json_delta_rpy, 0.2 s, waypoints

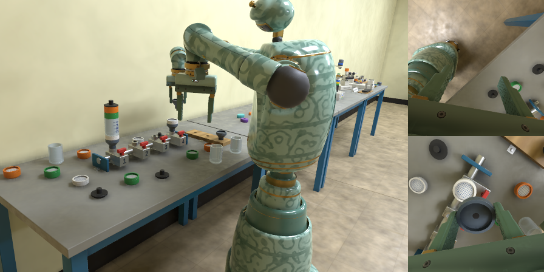R 504 -220 232, -1 0 -100, -97 -25 1, 55. L 319 397 318, 0 0 -100, 100 3 0, 74. Base. Camera 181 1270 542, 12 -95 -30, -99 -14 5

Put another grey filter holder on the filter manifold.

{"right": {"position": {"x": 43.4, "y": 47.9, "z": -13.4}, "rotation": {"roll": 0.2, "pitch": -0.8, "yaw": 27.5}, "grip": 0.45}, "left": {"position": {"x": -0.1, "y": 0.3, "z": -0.1}, "rotation": {"roll": -0.1, "pitch": 0.0, "yaw": 0.0}}, "base": {"forward": 0.0, "left": 0.1, "turn_left": 0.0}}
